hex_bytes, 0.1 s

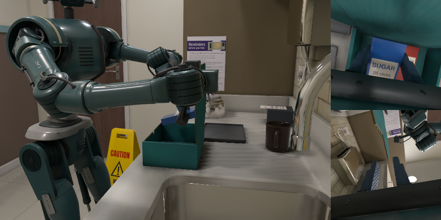R 83 65 745, 22 -1 97, -97 2 22, 28. L 72 209 949, 46 88 -10, -22 0 -98, 56. Base. Camera 336, 0 20 98, 100 0 0

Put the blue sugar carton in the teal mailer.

800800800800800800BE37BD8018818008008008F7800800800
